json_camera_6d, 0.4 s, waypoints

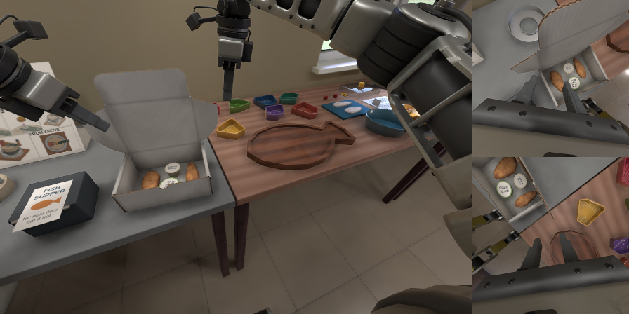R -20 -166 442, -11 71 69, 3 -69 72, 36. L -304 -75 365, 17 32 93, 92 29 -27, 51. Base. Camera 411, 0 -74 -67
{"right": {"position": [-0.020, -0.166, 0.442], "rotation": [-0.994, -0.097, -0.052, 0.031, -0.693, 0.720], "gripper": 0.036}, "left": {"position": [-0.304, -0.075, 0.365], "rotation": [0.353, -0.902, 0.248, 0.920, 0.287, -0.267], "gripper": 0.051}, "base": [0.000, 0.000, 0.000]}

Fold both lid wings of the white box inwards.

{"right": {"position": [-0.065, -0.179, 0.451], "rotation": [-0.970, 0.126, -0.206, -0.238, -0.651, 0.721], "gripper": 0.036}, "left": {"position": [-0.362, -0.086, 0.328], "rotation": [0.637, -0.755, 0.157, 0.711, 0.497, -0.498], "gripper": 0.051}, "base": [0.000, 0.000, 0.000]}
